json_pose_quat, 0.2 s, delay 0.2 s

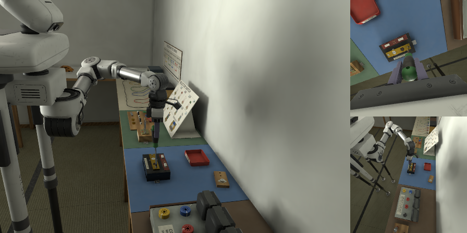R 587 105 227, 1 -1 -100, -7 -100 1, 31. Base. Camera 491 -907 709, 16 92 -37, 99 -14 7
{"arm": {"position": [0.587, 0.105, 0.227], "rotation": [0.003, 0.999, -0.035, 0.006], "gripper": 0.031}, "base": [0.000, 0.000, 0.000]}

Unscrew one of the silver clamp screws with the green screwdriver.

{"arm": {"position": [0.590, 0.102, 0.225], "rotation": [0.007, 0.911, 0.411, 0.004], "gripper": 0.022}}
